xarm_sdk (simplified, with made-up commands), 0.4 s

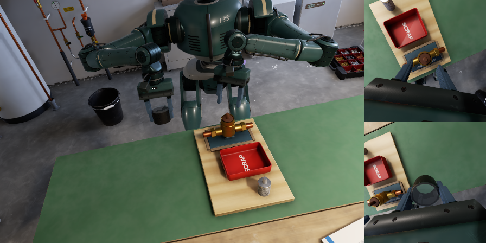R 485 -184 202, 28 3 -96, 9 -100 0, 57. L 419 48 185, 27 -14 -95, -44 -90 1, 60. Base. Camera 1154 -6 777, -73 -12 -67, -4 99 -14
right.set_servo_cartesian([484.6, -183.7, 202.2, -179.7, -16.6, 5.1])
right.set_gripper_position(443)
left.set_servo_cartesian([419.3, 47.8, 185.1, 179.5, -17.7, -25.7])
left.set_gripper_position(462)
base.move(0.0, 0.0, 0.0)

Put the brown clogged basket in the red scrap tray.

right.set_servo_cartesian([485.5, -187.6, 202.9, -179.7, -16.9, 4.4])
right.set_gripper_position(352)
left.set_servo_cartesian([420.9, 47.7, 178.5, 179.4, -17.9, -25.7])
